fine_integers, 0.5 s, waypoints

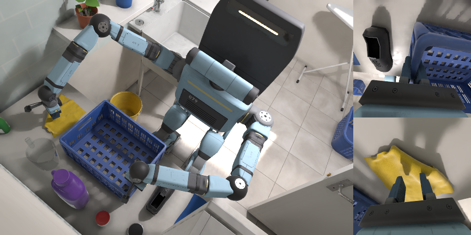R 622 -602 909, 3 -1 -100, -27 -96 0, 36. L 664 -21 1006, 0 0 -100, 0 -100 0, 10. Camera 935 116 2107, -52 -15 -84, -56 80 20
62184,-60206,90940,31016,-4301,566,3553,66375,-2143,100587,31416,-1,23,996

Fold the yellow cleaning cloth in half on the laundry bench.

60261,-61548,90660,31134,-109,4,3552,66432,-2217,100555,31412,16,4,0
